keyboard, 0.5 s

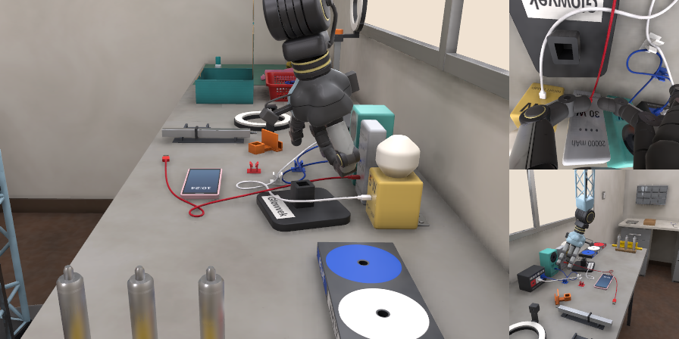R 146 290 813, 30 94 17, -26 -9 96, 9, tips 0 -17 158, 30 124 157, 0 15 160, -30 124 158. Camera 351, 0 34 94, 100 -1 0

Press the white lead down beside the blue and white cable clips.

> a56 r11 w64 k1 q25 j6
